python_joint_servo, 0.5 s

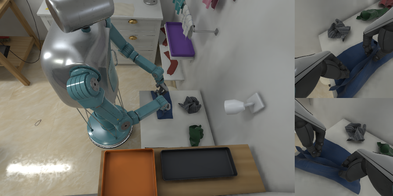R joints 26 10 -38 74 22 -64 39, 454 -75 37, -33 26 -91, 94 0 -34, 2, tips 15 42 123, 21 58 125, 4 60 125. L joints 31 7 -46 69 22 -62 46, 458 31 38, -33 -26 -91, -94 0 34, 0, tips 14 -43 125, 22 -49 125, 4 -48 126. Torso joints 366. Base. Camera 239 -595 1079, 10 50 -86, 99 -7 8
right.servo_j([0.454, 0.182, -0.657, 1.288, 0.384, -1.116, 0.681])
right.gripper.move(0.002)
right.move_thumb(0.015, 0.042, 0.123)
right.move_index(0.021, 0.058, 0.125)
right.move_middle(0.004, 0.060, 0.125)
left.servo_j([0.542, 0.125, -0.803, 1.201, 0.376, -1.088, 0.812])
left.gripper.move(0.000)
left.move_thumb(0.014, -0.043, 0.125)
left.move_index(0.022, -0.049, 0.125)
left.move_middle(0.004, -0.048, 0.126)
torso.move(0.366)
base.move(0.000, 0.000, 0.000)

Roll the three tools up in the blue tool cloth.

right.servo_j([0.444, 0.176, -0.664, 1.258, 0.321, -1.003, 0.685])
right.gripper.move(0.000)
right.move_thumb(0.016, 0.044, 0.122)
right.move_index(0.021, 0.055, 0.124)
right.move_middle(0.004, 0.060, 0.124)
left.servo_j([0.524, 0.120, -0.811, 1.169, 0.304, -0.966, 0.826])
left.move_thumb(0.016, -0.054, 0.122)
left.move_index(0.020, -0.042, 0.122)
left.move_middle(0.005, -0.045, 0.124)
